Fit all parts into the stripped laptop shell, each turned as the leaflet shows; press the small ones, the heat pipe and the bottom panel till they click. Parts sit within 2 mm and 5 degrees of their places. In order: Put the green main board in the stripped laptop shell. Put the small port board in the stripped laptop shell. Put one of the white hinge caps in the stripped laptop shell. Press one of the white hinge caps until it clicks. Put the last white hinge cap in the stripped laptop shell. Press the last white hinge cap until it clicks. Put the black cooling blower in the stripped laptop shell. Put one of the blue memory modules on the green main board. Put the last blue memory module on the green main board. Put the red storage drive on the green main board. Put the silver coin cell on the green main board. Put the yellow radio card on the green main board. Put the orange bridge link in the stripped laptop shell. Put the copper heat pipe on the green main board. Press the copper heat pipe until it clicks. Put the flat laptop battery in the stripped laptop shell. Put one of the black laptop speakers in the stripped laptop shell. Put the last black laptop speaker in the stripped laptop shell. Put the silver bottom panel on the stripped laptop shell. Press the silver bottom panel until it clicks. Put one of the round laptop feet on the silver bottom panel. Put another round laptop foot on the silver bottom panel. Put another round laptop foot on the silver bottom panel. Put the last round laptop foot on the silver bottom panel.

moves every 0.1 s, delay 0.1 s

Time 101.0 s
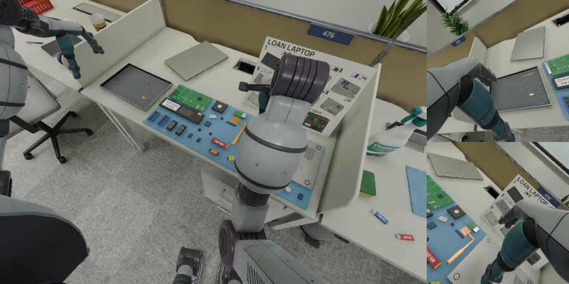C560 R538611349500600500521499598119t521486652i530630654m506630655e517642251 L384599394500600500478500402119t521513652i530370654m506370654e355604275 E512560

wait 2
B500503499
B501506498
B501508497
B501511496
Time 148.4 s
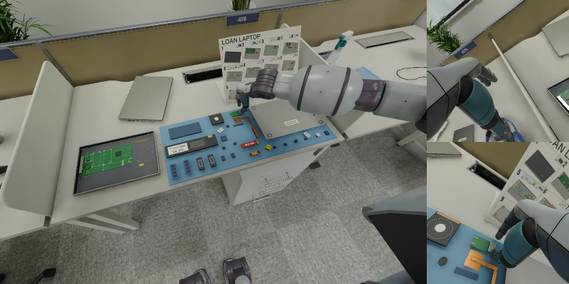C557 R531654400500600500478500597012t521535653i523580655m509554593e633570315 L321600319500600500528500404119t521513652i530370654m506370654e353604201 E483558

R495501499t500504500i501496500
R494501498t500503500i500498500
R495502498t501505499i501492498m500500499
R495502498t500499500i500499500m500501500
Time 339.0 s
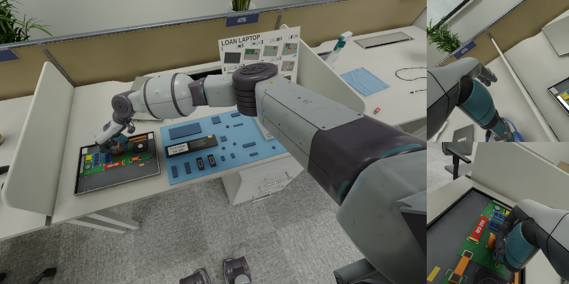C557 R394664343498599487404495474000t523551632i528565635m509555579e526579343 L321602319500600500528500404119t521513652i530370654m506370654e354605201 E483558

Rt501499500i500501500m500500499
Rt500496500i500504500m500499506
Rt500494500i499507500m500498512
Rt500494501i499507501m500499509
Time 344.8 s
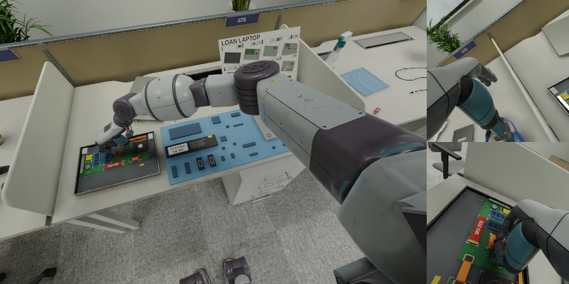C557 R393665343497599487402495483000t523546633i527569636m508555579e527578344 L321602319500600500528500404119t521513652i530370654m506370654e353605201 E483558

R500500500500502500500
hold
R500500500500501500500
R500500500500501500500
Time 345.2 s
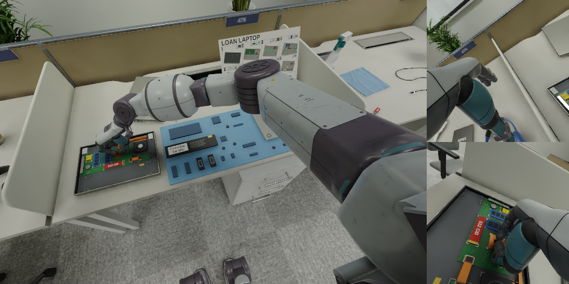C557 R393665343497599488401495485000t523546633i527569636m508555579e527577344 L321602319500600500528500404119t521513652i530370654m506370654e353605201 E483558

hold
hold
R500501500t503511495i502491494m500501500
R500503500
R500506500
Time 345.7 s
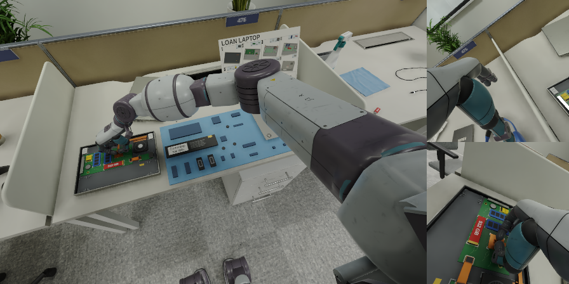C557 R393665344497599488401495486000t524546633i528569636m508556579e527577344 L321602319500600500528500404119t521513652i530370654m506370654e353605201 E483558

R500508500
R500509500
R500510500
hold
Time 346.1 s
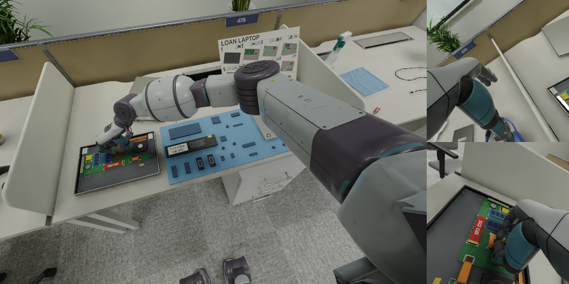C557 R393666344496599488401495486000t524546633i528570635m508556579e527578344 L321602319500600500528500404119t521513652i530370654m506370654e353605201 E483558

R500511500
hold
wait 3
R499501500t500505498i500495498
R500501500t500500499i500499500
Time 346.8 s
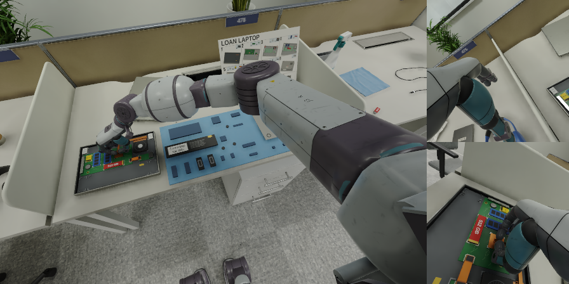C557 R393666344497599488401495486000t524546633i528570635m508556579e527578344 L321602319500600500528500404119t521513652i530370654m506370654e353605201 E483558

R500501500t500499500i500501500
hold
Rt500498500i500502500
Ri500502500
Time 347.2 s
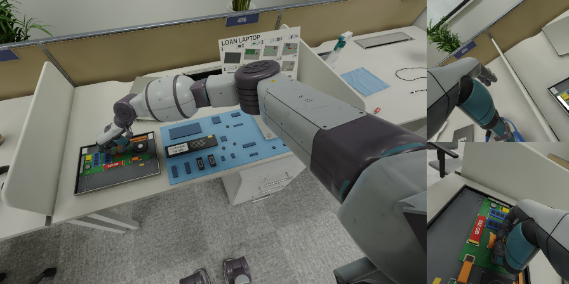C557 R393666344497599488401495486000t524545632i528571635m508556579e527578344 L321601319500600500528500404119t521513652i530370654m506370654e353605201 E483558

Rt500496500i500502500
Ri500502500
Rt500497501
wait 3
R500499500
R500495500
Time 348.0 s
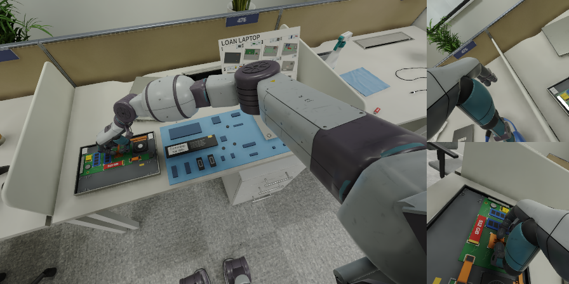C557 R393665343497599488401495486003t524542633i528573635m508556579e527578344 L321602319500600500528500404119t521513652i530370654m506370654e353605201 E483558

R501490500i500501500m500499502
R506485500t500501500i499501500m500499507
R511483500m500500507
R517483502m500500508e518486508
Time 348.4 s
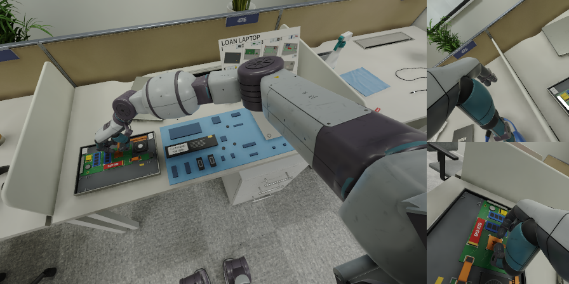C557 R396660344497599488401495486003t524542633i527574635m508555585e531575346 L321602319500600500528500404119t521513652i530370654m506370654e354605201 E483558

R519485502m500500507e519487508
R513491502m500499506
Rm500500503
Rm500500502
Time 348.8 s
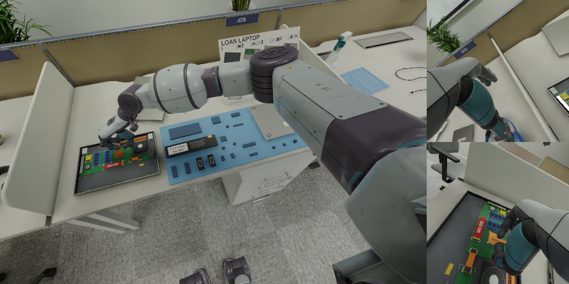C557 R401656344496599488401495486002t524542633i527574635m508554592e536571348 L321601319500600500528500404119t521513652i530370654m506370654e353605201 E483558

Rm500500501
hold
hold
Rt500499502i499502503m500500501
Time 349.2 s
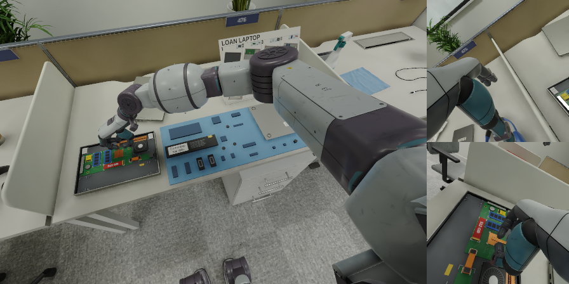C557 R401656344497599488401495486002t524542633i527574635m508554593e536571348 L321602319500600500528500404119t521513652i530370654m506370654e353605201 E483558

Rt501491510i498513513m499501514
Rt500473520i496533519m498512538
Rt500455518i500545514m498547555
Rt500456507i502538503m498571543
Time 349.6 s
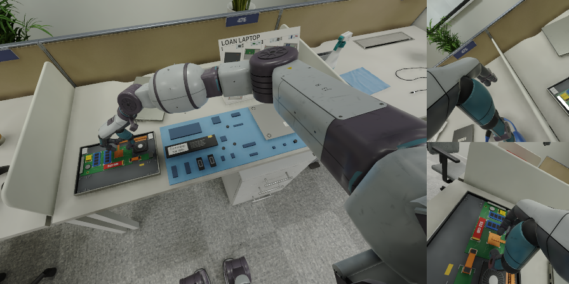C557 R401656344497599488401495486055t524514654i523610656m506569635e536571348 L321602319500600500528500404119t521513652i530370654m506370654e353605201 E483558

Rt498474499i506516499m499560520
Rt497488497i505506498m500531502
Rm500510499
hold
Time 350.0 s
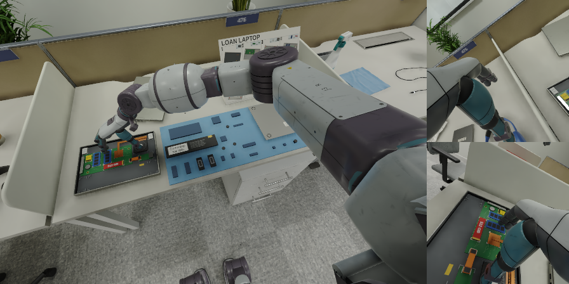C557 R401656344497599488401495486119t522487652i530628654m506629654e536571348 L321602319500600500528500404119t521513652i530370654m506370654e353605201 E483558

hold
Ri500501500
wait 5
R502499500500501500500t500504501i500498501m500499500
R512497501501507500500t500508501i500492501m500496500
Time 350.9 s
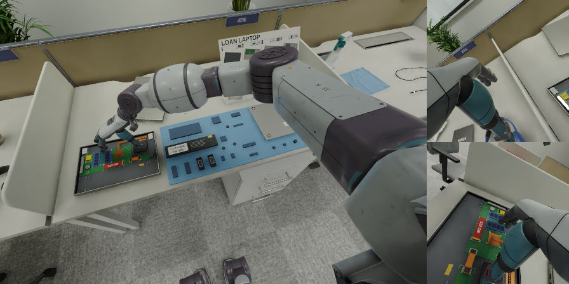C557 R401656344497599488401495486119t521486652i530630653m505630654e537571348 L321602319500600500528500404119t521513652i530370654m506370654e353605201 E483558

R524495503501513500500t500511501i500489501m500492500
R532495504501517499500t500511500i500489500m500490500
R535496503501518499500t500511500i500490500m500490500
R534496502501518499500t500510500i500490500m500490500
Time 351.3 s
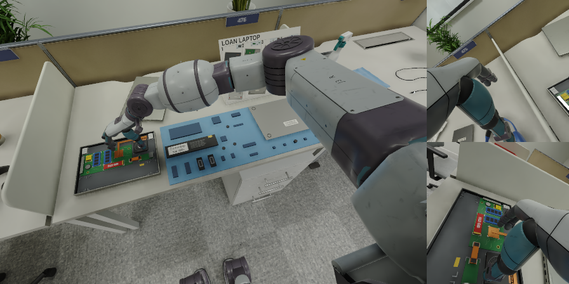C557 R411654345495599490400496506098t522500653i530617655m506620654e550564351 L321602319500600500528500404119t521513652i530370654m506370654e353605201 E483558

R534496503501518499500t500510500i500490500m500489500
R533497503501518499500t500511500i500490500m500489500e537509495
R534497504501518499500t500511500i500489500m500489500
R534497504502518498500t500511500i500489500m500490500
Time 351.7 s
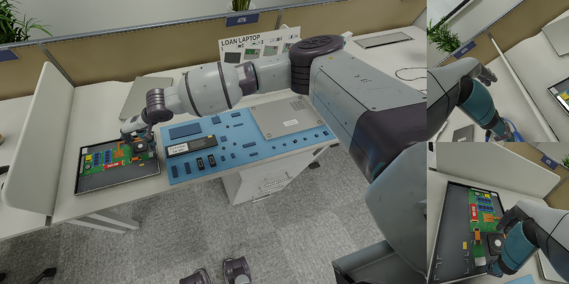C557 R426653347494600493405496532072t522513653i530603655m506607654e566568349 L321602319500600500528500404119t521513652i530370654m506370654e354605201 E483558

R534497504501518498500t500509500i500495500m500489500
R533497503501518498500t500502500i500495500m500495500e529511491
R533498503501518498500t500501500m500495500e527508491
R533498503501518498500t500501500m500499500e524507491
